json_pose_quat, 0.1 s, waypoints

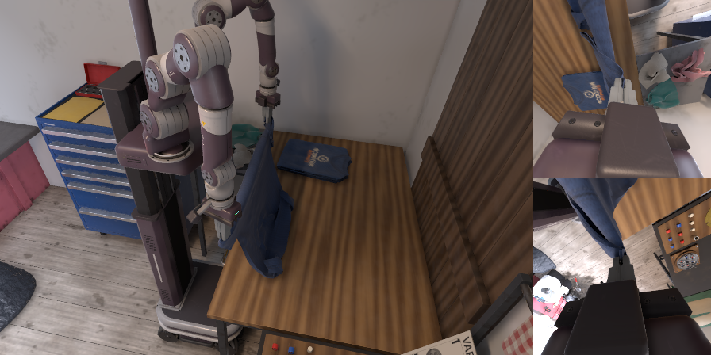R 244 -328 1141, 1 0 -100, 94 -34 1, 5. L 239 324 1142, 0 -1 -100, -91 42 0, 5. Base. Camera 459 -926 1865, -13 76 -64, 98 19 3
{"right": {"position": [0.244, -0.328, 1.141], "rotation": [0.001, 0.818, 0.575, 0.004], "gripper": 0.005}, "left": {"position": [0.239, 0.324, 1.142], "rotation": [0.001, 0.538, -0.843, 0.003], "gripper": 0.005}, "base": [0.000, 0.000, 0.000]}

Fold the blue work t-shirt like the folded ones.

{"right": {"position": [0.252, -0.328, 1.140], "rotation": [0.002, 0.818, 0.575, -0.003], "gripper": 0.000}, "left": {"position": [0.247, 0.324, 1.140], "rotation": [-0.001, 0.542, -0.841, -0.002], "gripper": 0.007}, "base": [0.060, 0.001, 0.004]}
